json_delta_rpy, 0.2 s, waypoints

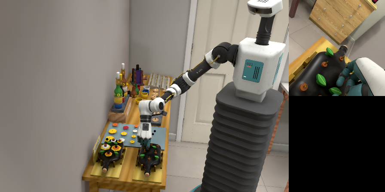R 415 -392 67, 0 0 -100, 85 53 0, 8, tips 18 31 106, 18 63 108, 7 43 67, -10 41 58, -21 40 53. Base. Camera 1440 233 977, -75 -48 -45, -55 83 4

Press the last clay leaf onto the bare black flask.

{"arm": {"position": {"x": 0.2, "y": 0.3, "z": 5.8}, "grip": 0.07, "thumb": {"thumb_x": 0.0, "thumb_y": 0.6, "thumb_z": -0.1}, "index": {"index_x": 0.1, "index_y": 0.4, "index_z": 0.0}, "middle": {"middle_x": -1.0, "middle_y": -0.1, "middle_z": 5.8}, "ring": {"ring_x": -0.1, "ring_y": -0.7, "ring_z": 5.1}, "little": {"little_x": 0.5, "little_y": -0.3, "little_z": 2.9}}}
